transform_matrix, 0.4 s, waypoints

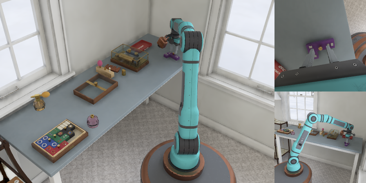R 766 -346 816, 0 -1 -100, -98 -21 0, 40. Base. Camera -862 846 1956, 70 -38 -61, -46 -89 2
matrix: 0.214 -0.977 -0.001 0.766 -0.977 -0.214 -0.006 -0.346 0.005 0.002 -1.000 0.816; gripper: 0.040
base: 0.000 0.000 0.000

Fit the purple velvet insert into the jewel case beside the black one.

matrix: 0.205 -0.979 -0.003 0.766 -0.979 -0.205 0.003 -0.347 -0.003 0.002 -1.000 0.800; gripper: 0.026
base: 0.000 -0.001 0.000
